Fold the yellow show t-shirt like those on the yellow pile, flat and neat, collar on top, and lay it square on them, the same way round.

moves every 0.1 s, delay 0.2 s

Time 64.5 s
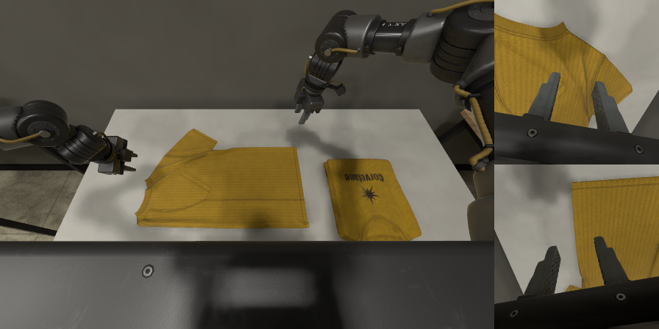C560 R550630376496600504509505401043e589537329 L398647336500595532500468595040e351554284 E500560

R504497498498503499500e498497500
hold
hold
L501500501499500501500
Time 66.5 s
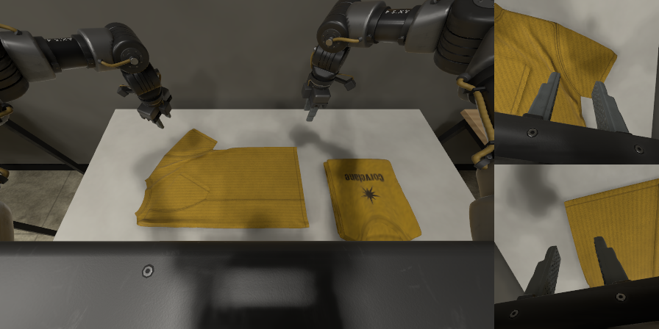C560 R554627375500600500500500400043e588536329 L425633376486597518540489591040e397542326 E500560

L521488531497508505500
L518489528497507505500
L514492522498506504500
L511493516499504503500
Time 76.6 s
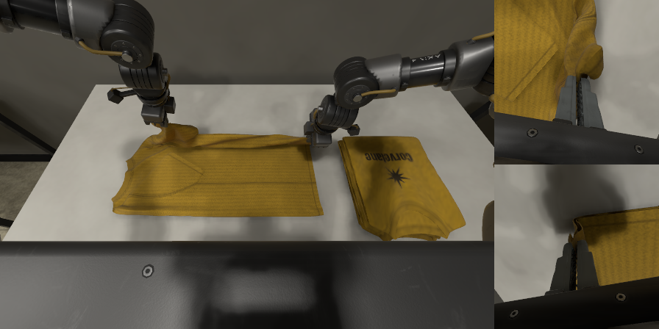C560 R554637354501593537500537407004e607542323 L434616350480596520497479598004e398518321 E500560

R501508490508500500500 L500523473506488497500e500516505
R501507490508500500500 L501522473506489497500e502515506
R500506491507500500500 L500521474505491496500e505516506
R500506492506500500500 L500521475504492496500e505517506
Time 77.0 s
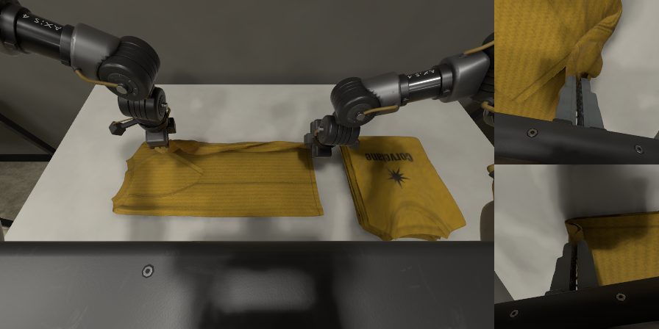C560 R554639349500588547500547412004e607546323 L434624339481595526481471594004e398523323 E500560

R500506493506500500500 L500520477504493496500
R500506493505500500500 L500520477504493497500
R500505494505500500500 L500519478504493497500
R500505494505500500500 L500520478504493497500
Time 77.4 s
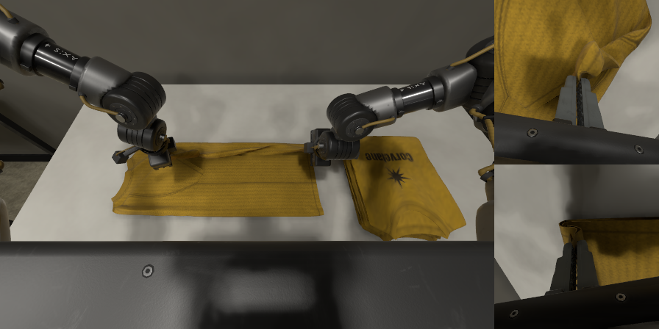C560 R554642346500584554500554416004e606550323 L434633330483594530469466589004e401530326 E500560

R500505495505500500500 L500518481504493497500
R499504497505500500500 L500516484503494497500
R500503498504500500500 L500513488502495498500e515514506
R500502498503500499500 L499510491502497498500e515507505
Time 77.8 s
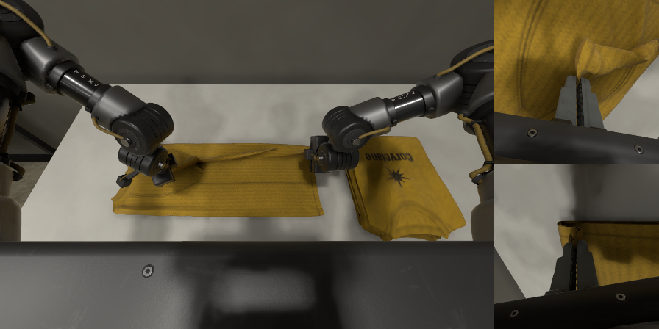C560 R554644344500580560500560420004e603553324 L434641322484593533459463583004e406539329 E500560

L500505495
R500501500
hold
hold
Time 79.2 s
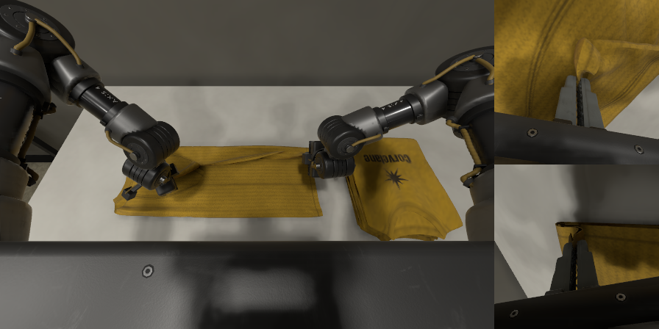C560 R554649344501579561500561421004e603558324 L434647320484593534456463582004e410545330 E500560

Re510496492 Le497500498
R500500499e509493492 Le496499497
Re507492494 Le495500498
Re504490495 Le495499497
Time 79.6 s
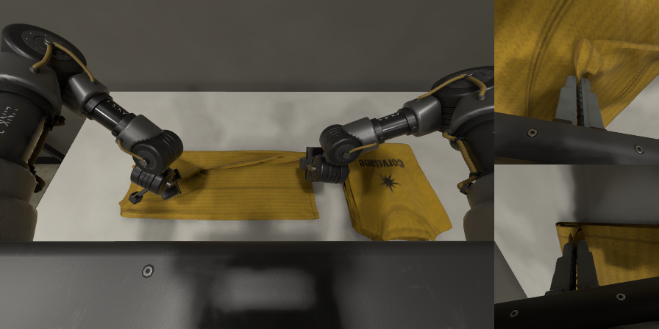C560 R554658344501579561500561421004e606565321 L434656320484593534456463582004e408554329 E500560

Re502490497 Le496499497
Re500489498 Le496498497
R500499499e499491499 L500499500e497498497
Re498492500 Le498498498
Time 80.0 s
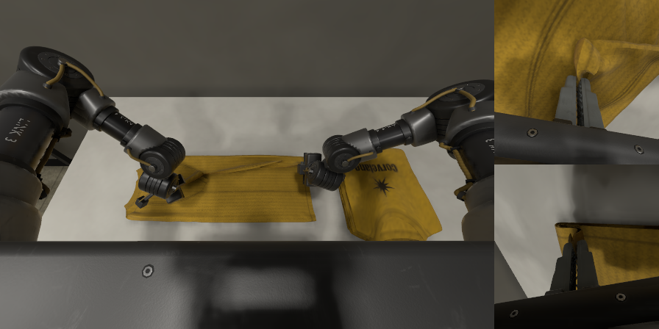C560 R554666344501579562500562421004e607570320 L434664320484593534456463582004e407561328 E500560

hold
Re499497500 Le500499499
hold
R500499500
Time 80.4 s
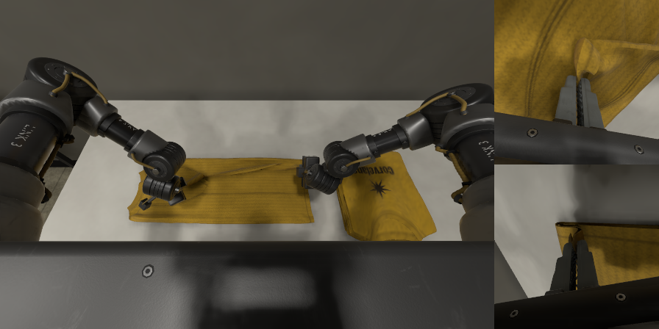C560 R554669344501579561500561421004e606572320 L434668320484593534456463582004e406564327 E500560

hold
hold
hold
hold
Re509507493
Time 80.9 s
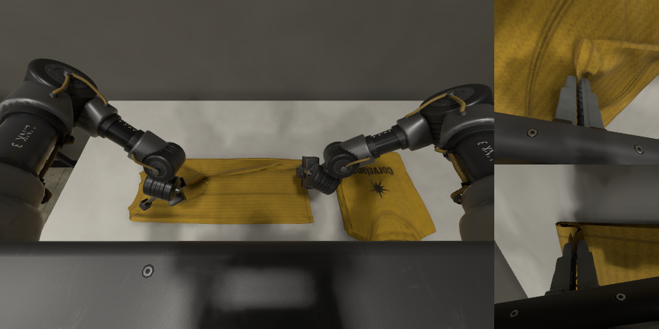C560 R554670344501579561500561421004e606572320 L434668320484593534456463582004e406564327 E500560

Re521519482
R500500499e528528474
Re527530471
Re524530469
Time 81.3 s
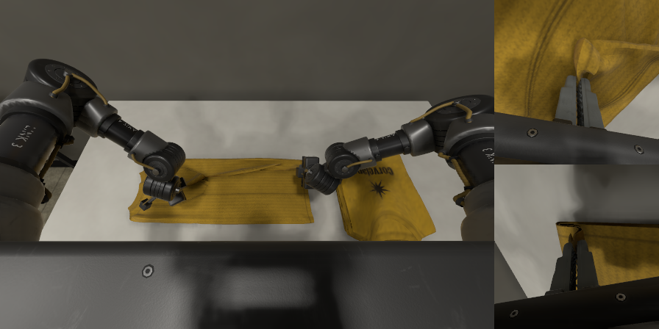C560 R554670344501579561500561421004e612578314 L434668320484593534456463582004e406564327 E500560

Re520530468
Re516530468
Re513529469
Re510528469
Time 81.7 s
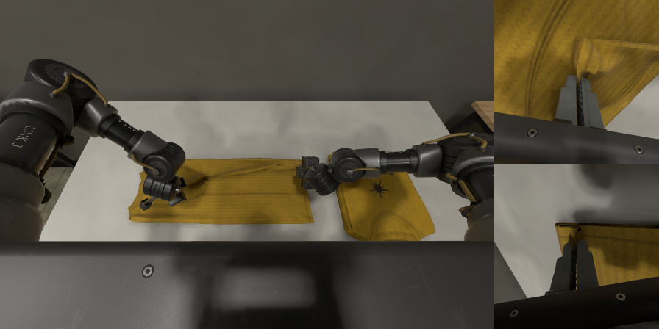C560 R554670344501579561500561421004e620591301 L434668320484593534456463582004e406564327 E500560

Re508527469
Re505526469
Re502526469
Re500526469
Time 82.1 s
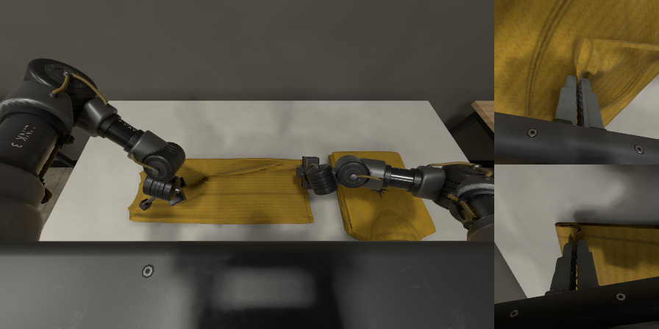C560 R554670344501579561500561421004e623602288 L434668320484593534456463582004e406564327 E500560

Re497525470
Re495524471
Re492523471
Re490523471
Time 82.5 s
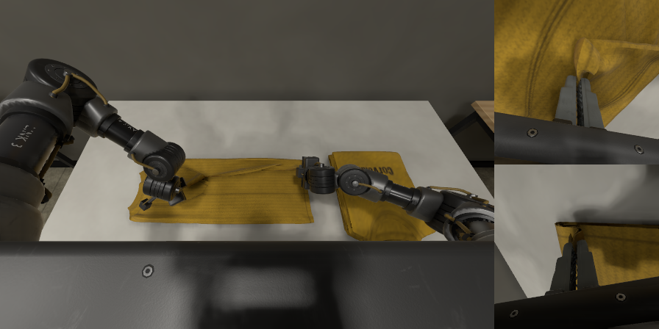C560 R554670344501579561500561421004e621613276 L434668320484593534456463582004e406564327 E500560

Re488522472
R500499501501500500500e485522472
Re483520473
Re481519475
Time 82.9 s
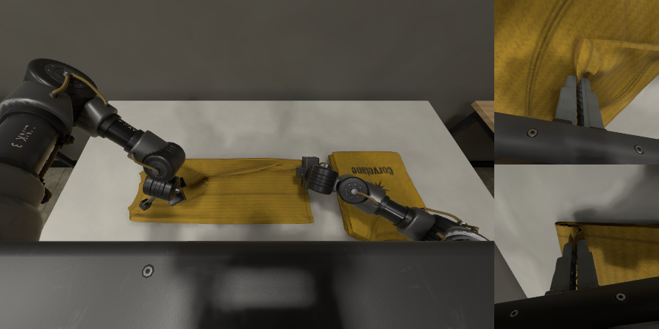C560 R554670344500579561500561421004e616623263 L434668320484593534456463582004e406564327 E500560

Re479519477
Re476518477
R500499500502500500500e486510486 L500500499
R500499499503500500500e504498499 L500500497501501500500e497507498
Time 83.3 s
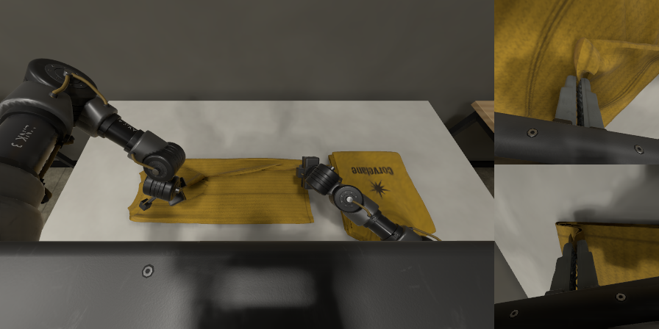C560 R554670344500579561500561421004e606631253 L434668320484593534456463582004e406564327 E500560

R500499498506500500500e519489511 L500501495502502500500e494511496
R501500497508500500500e522485514 L501501494502502499500e493512495
R501501494509500500500 L500501493503502499500e496511497
R502500494509500500500e510493506 L500501493503503499500
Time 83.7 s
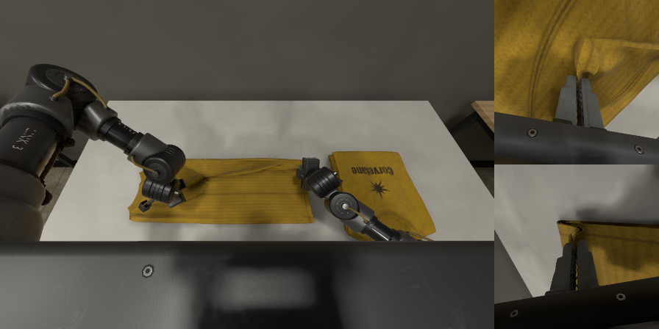C560 R554669343500574567500567426004e610629254 L434668319486592536458461582004e404568326 E500560

R501500493509500500500e504498500 L500501492503503499500
R502500494509500500500e500501495 L500501492503503499500
R502500495509500500500e497504490 L500500493503502499500
R501500495508500500500e496505489 L500501494502502499500
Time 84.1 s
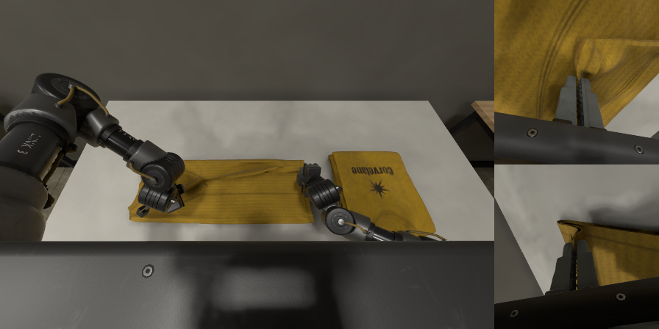C560 R555670341500566575500575434004e613627255 L434669316488591540460459582004e405571325 E500560

R501500495507500500500e496504491 L500501495502502499500
R500500496506501500500 L500501496
R500500498 L500500498
hold
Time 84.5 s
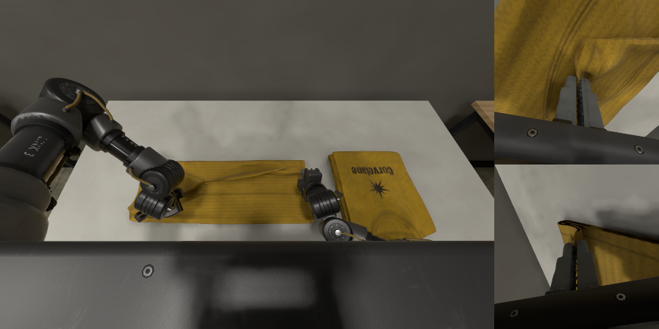C560 R555669339500558581500581442004e612628251 L434669314491590543462457582004e406573325 E500560

hold
L500500500
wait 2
R500500500501500500516 L500500500500500500518
hold
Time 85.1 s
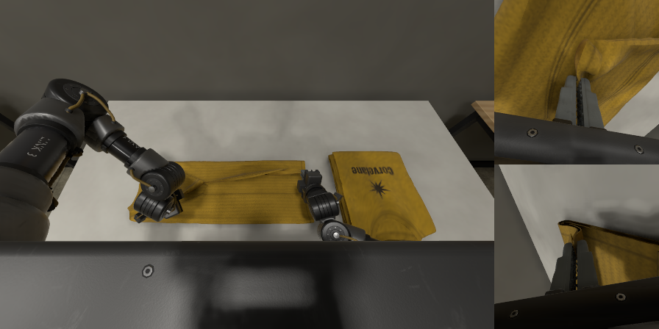C560 R555669339500557582500582443004e611629251 L434669313491590543462457582004e406573325 E500560

hold
hold
hold
R500500498499500500500 L501501498
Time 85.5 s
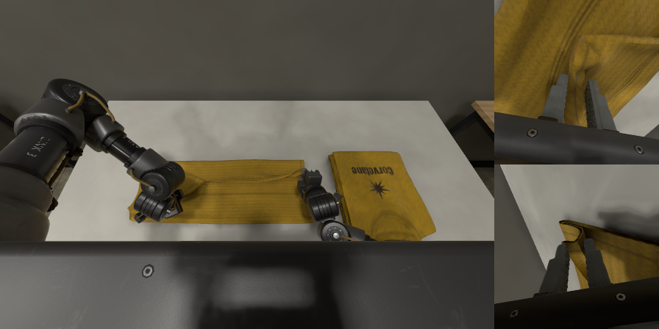C560 R555669339500557582500582443020e611629251 L434669313491590543462457582022e406573325 E500560

R500500496 L502502496499501499500
R500500494498500500500 L503503493497501499500
R500500491497500500500 L503503490496501499500
R500500489496500500500 L505503488496501499500
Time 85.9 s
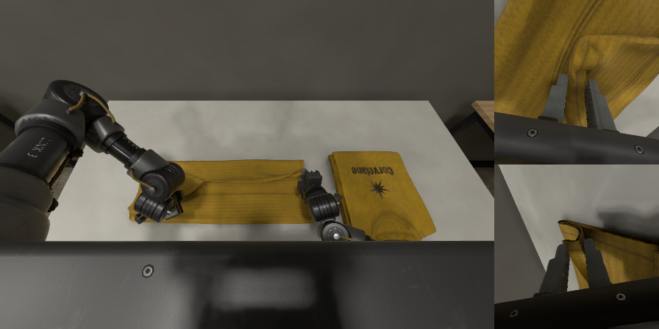C560 R555670337500558582500582442020e611629250 L434669312492591542462459583022e405574325 E500560

R500501488496500500500 L505502488496502499500
R500500489496500500500 L506502488496502499500
R500500488497500500500 L505501488496502498500
R500499487497500500500 L505500487496502498500
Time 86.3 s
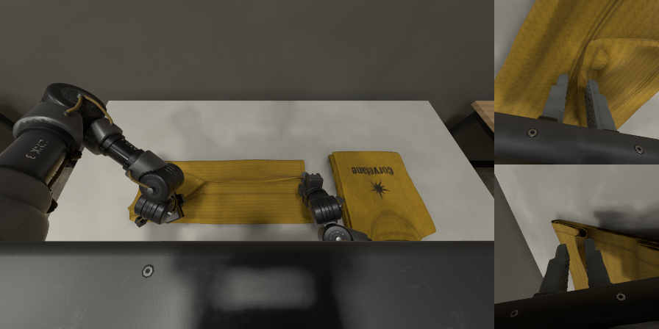C560 R555670332500563578500578437020e611629248 L436671307494593536463464586022e404575324 E500560

R500499485496500500500 L504499486495501499500
R501498485496500500500 L504498485494502499500
R501496485496500500500 L505496486494502499500
R501495487497500500500 L505495488494502499500
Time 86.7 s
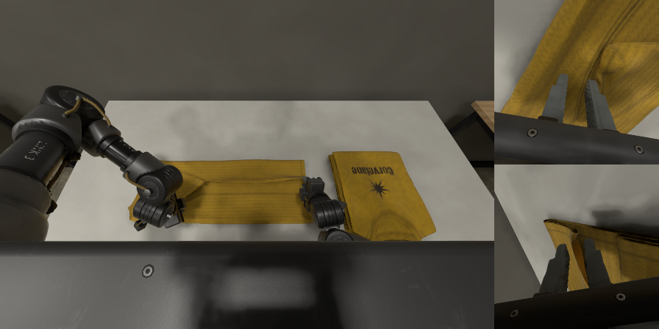C560 R555669327500566575500575434020e612629245 L438670302496595530465470589022e403576323 E500560

R501493491497500500504 L505495491494503500503
R502492496497500500500 L504493495494505500500
R504490500498500500508 L505490498494507500507
R505488504499500500500 L505487501493508500500
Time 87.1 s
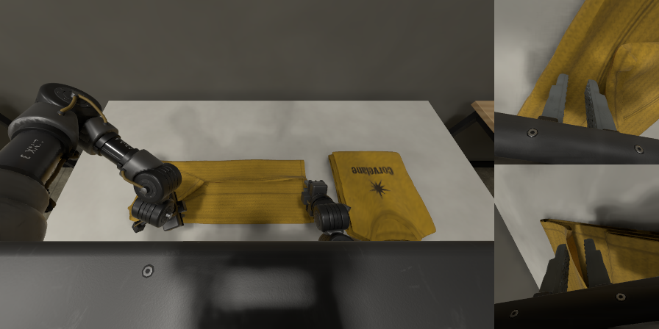C560 R556666323499570572500572430028e611630243 L440668298498598522470479593029e402574324 E500560

R507485507499500500504e504496509 L505484502493508500504
R509483510e506495513 L504482504493508500500
R510481513499500500504e507494515 L504480506493508500503
R511481515e509492516 L504479508494508501500
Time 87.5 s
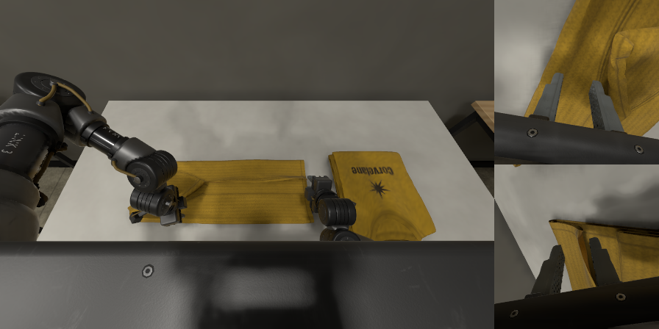C560 R558661326499570571500571430032e613629246 L442662299500599514479487597033e398566324 E500560

R511481516499500500504e513488518 L504478510494507501504
R509484515e520483520 L503481509495506501500
R507487513e525477520 L502485508496505500500
R505492508e521480514 L501491505
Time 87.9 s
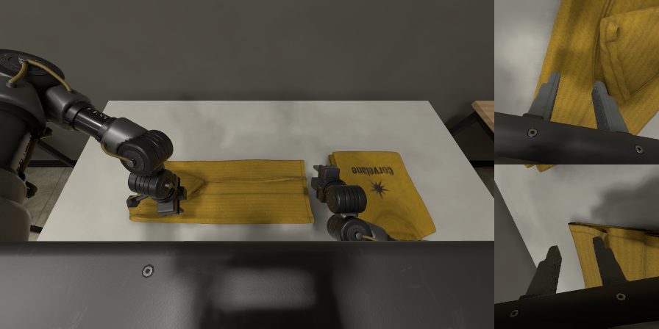C560 R563653332500571570500570429040e618624253 L443653303500600505490495599040e396556325 E500560

Re511489506
hold
hold
R499500499
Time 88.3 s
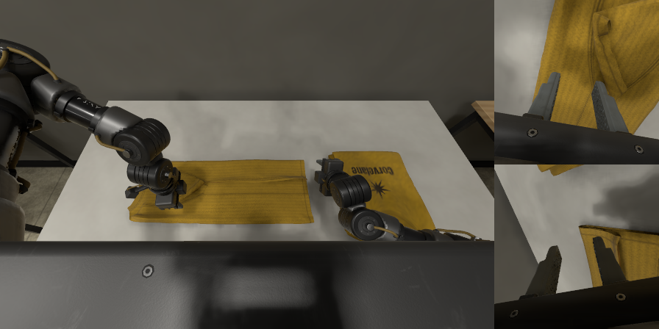C560 R564652334500571570500570429040e623619256 L444651304500600504492496600040e395553325 E500560

hold
hold
R500497502 L503498500500504500500
R499494504 L505494500499508500500
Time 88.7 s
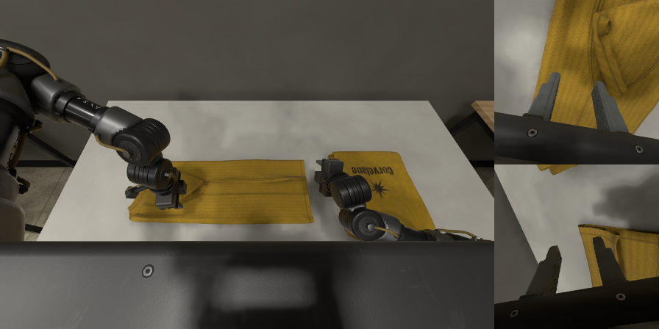C560 R563652334499571570500570429040e623619256 L444652304500600504492496600040e395553325 E500560

R498490508e502496508 L509490501499513501500
R497487510500500500503e486513491 L511487502499516501500
R499485511e468529479 L513486502500519500500
R499486509e464529483 L513486501500519500503
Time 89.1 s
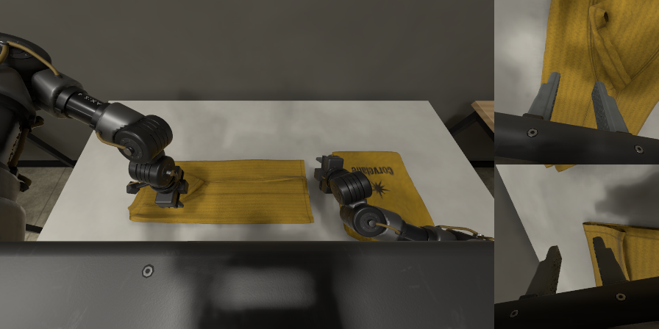C560 R563648337500571570500570429040e622620257 L447648304500600503507497600040e399550326 E500560

R499485511e478515500 L512485500499520500500
R499486512e491503511 L513485502499520501500
R500486513e496499516 L514486503499519501500
R500486512e496498516 L514486502499519500500
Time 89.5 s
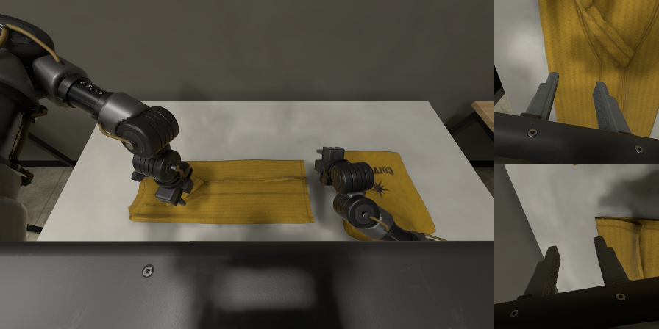C560 R562642341500571570500570429043e613627255 L452642305500600502534498594043e404545329 E500560

R499485512e495499516 L513486501499519500500
R498485511 L512485501500520500500
R498485511 L512486501500520500500e515483502
R499485511 L513485502499519500500
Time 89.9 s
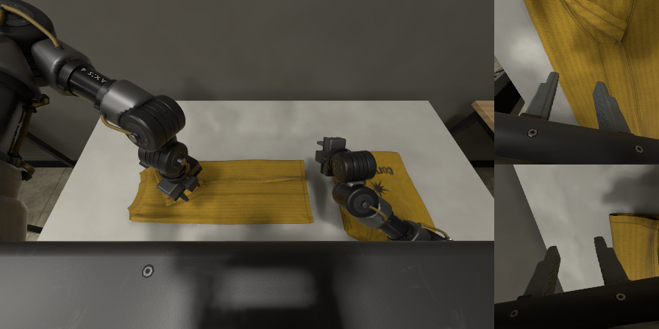C560 R562637345500571570500570429043e611627261 L457637305500600501558499582043e409540330 E500560

R499486510 L513487502499518501500
R498487509 L512488501499516501500
R498490507 L508490501500513500500
R499493506 L505492501500509500500
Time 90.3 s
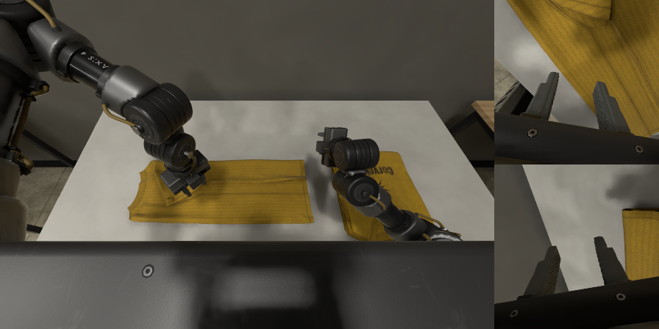C560 R561630350500571570500570429043e609626267 L462631306499600500578500562043e415533330 E500560

L503496500500505500500
R500498501
R500499500
hold
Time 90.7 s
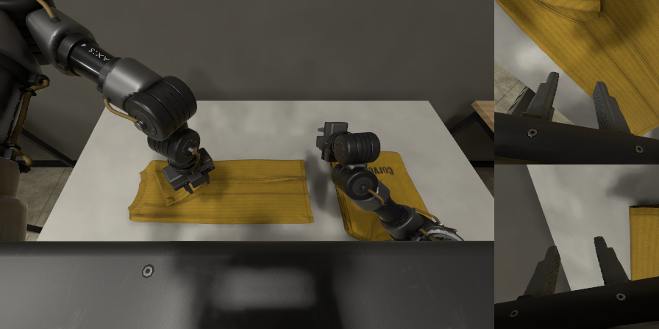C560 R561629351500571570500570429043e608626269 L464629306499600500582500557043e416532330 E500560

hold
hold
R497497503501500500500
R493492509504499500500
R487485516509498500500
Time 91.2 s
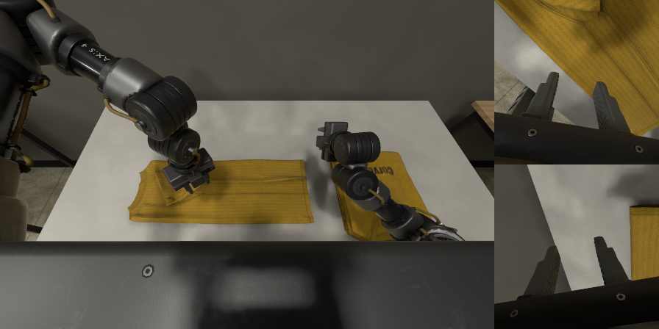C560 R561629351500571570500570429043e608626269 L464629306500600500582500557043e416532330 E500560

R479478522513496500500
R471470527516494500500
R461463530519492502500e497488525
R450457529522488504500e497485528
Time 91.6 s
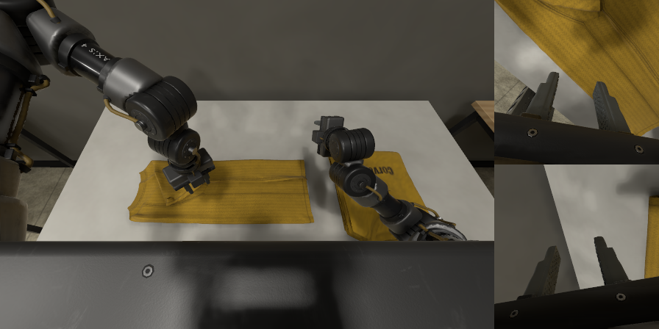C560 R555622358497562579502579438043e607623275 L464629306499600500582500557043e416532330 E500560

R439453524524484505500e497483530
R427451516525479507500e496481533
R417452505523474508500e498475536
R411459492520468509500e500470537
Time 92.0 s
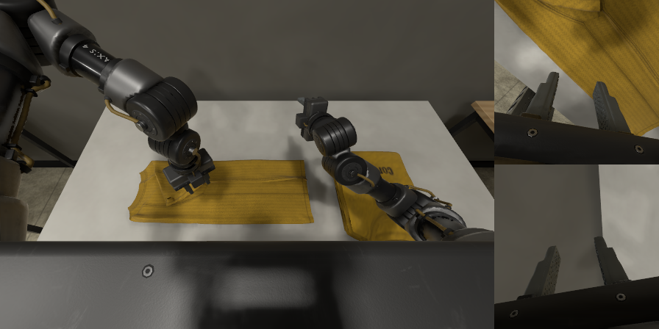C560 R531603370476531592507595470043e605617288 L464629306499600500582500557043e416532330 E500560

R409469478515463508500e501465537
R410483463510458507500e501460537
R418498449502455503500e501455537
R432516438494454498500e500451536
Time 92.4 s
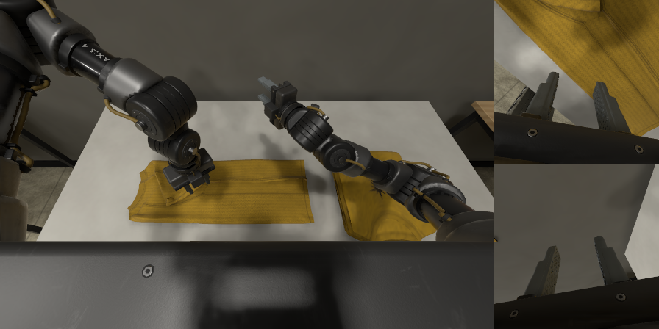C560 R495590363434507575504600494043e604604303 L464629306499600500582500557043e416532330 E500560

R448532434488456490500e496448536
R464543437485462481500e487445537
R480549445485469473500e480443536
R499552457486476468500e474439533
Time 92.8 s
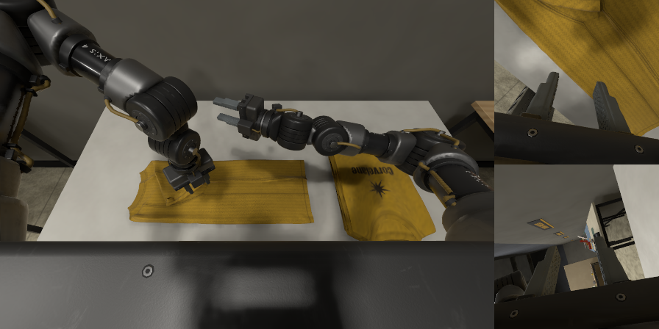C560 R474598342407517532515598489043e601586317 L464629306499600500582500557043e416532330 E500560

R517552469487483464500e474438528
R534549481489489462500e473437523
R548543493491495461500e475440517
R558534504494500461500e476441512
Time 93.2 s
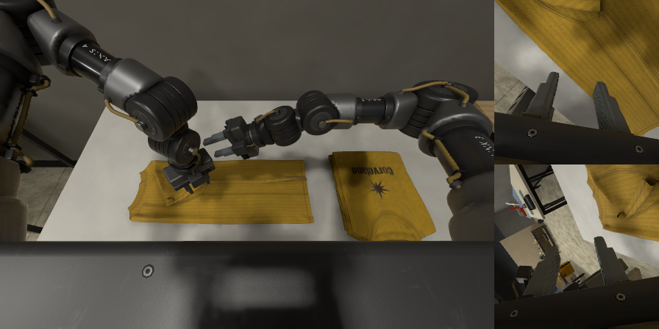C560 R475618326419559498558579482043e592563327 L464630306500600500582500557043e416532330 E500560

R563523512496504462500e475444508
R563513517498507465500e477450504
R561504520500509469500e480455501
R557497520502510473500e483461499
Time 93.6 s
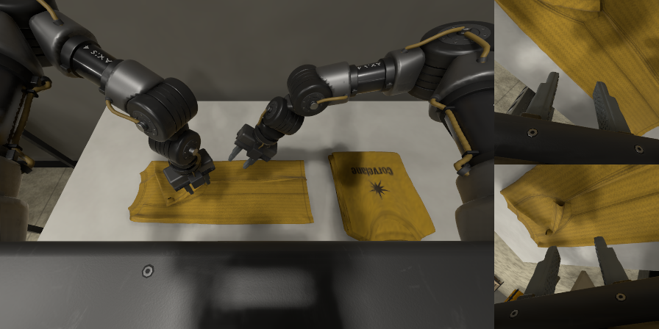C560 R500631329462592493590535474043e584542331 L464629306499600500582500557043e416532330 E500560

R548492518503510477500e484466498
R540492514503509481500e486475498
R529492511502506486500e489481498
R518494507501504491500e493486498
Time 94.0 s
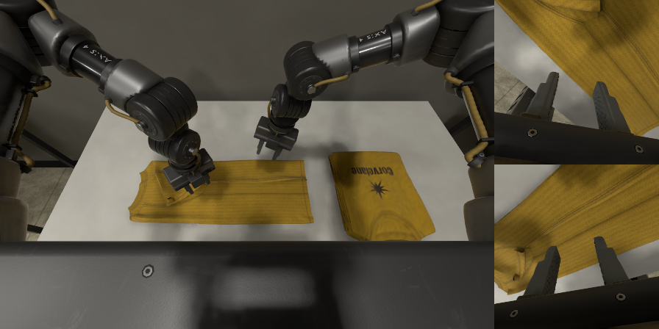C560 R518629335490599498593509463043e578529330 L464630306499600500582500557043e416532330 E500560

R508497503e496493499
R503499501
hold
hold
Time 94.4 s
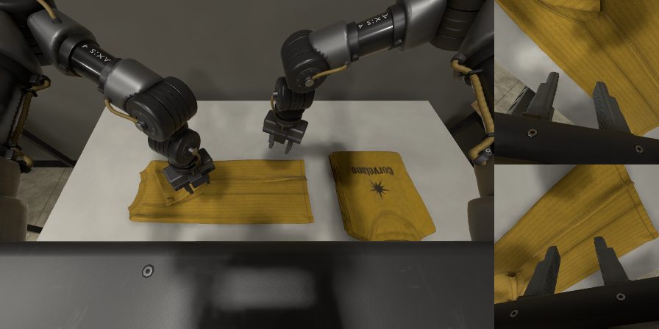C560 R525627338500600500591500459043e577525330 L464629306500600500582500557043e416532330 E500560

hold
L505500498500504500500
R500499500 L511499496500508500500
L519499494500514500500
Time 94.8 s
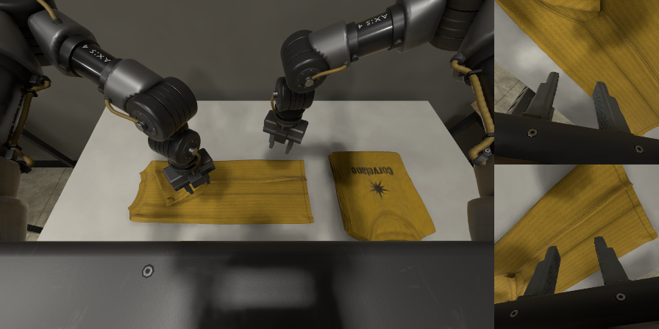C560 R525627338500600500591500459043e577526330 L464630306500600500583500556043e417532330 E500560

L524498493500517500500
L527498491500519500500
L528498491500519500500
L528499491500519500500
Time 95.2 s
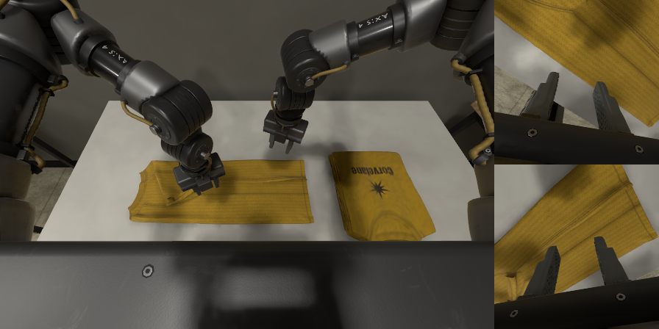C560 R525627338500600500591500459043e577526330 L473629303499600500593500537043e427532332 E500560

L527499492500519500500
L526498492500519500500
L526498492499519500500e530497496
L527498492499519500500
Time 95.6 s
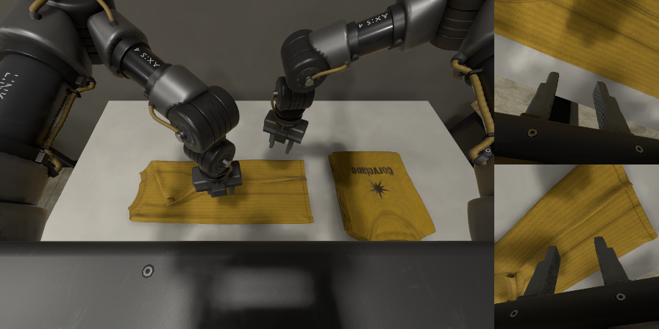C560 R525627338500600500591500459043e577526330 L485628300499600500600501508043e441532332 E500560

L527498492500519499500
L527498491500520499500
L526499492500519500500
L525499492500518500500
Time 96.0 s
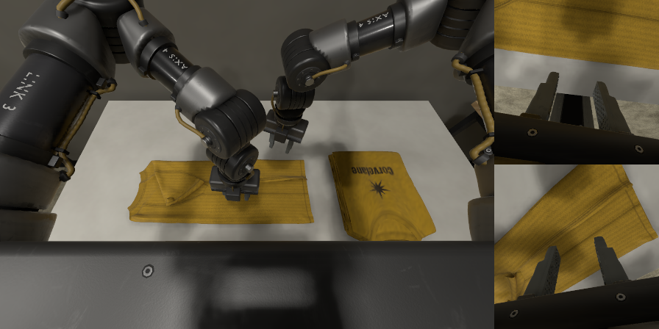C560 R525627338500600500591500459043e577525330 L494627297500600500599500484043e452531330 E500560

L523498493500516500500
L518498494500512499500
L512499496500509499500
L506500498
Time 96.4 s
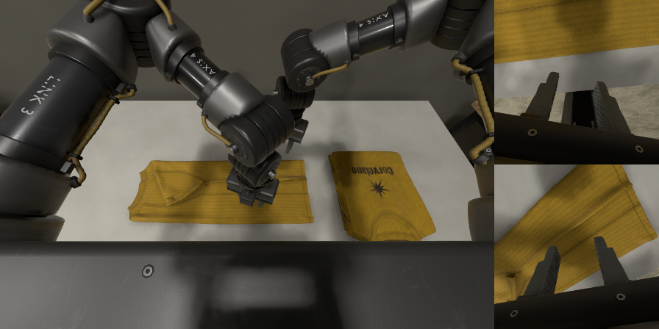C560 R525627338500600500591500459043e576525330 L504627294500600500592500461043e461531328 E500560

L502500499500502500500
hold
hold
hold
L500500500 B500500504
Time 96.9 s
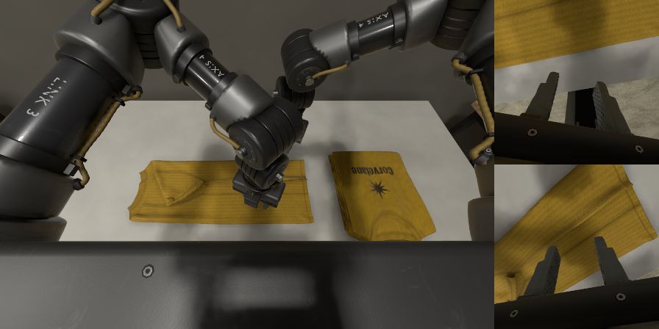C560 R525627338500600500591500459043e577525330 L505627293500600500591500458043e463531327 E500560

B499500510
B498500517
B498500524
R498500500 B497500531
L499500500 B496500538
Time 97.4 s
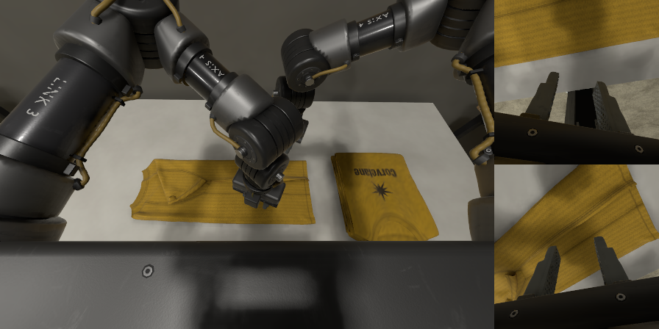C560 R525627338500600500591500459043e575525330 L505627293500600500591500459043e461531327 E500560

B495500544
B495500551
B495500557
B494500562
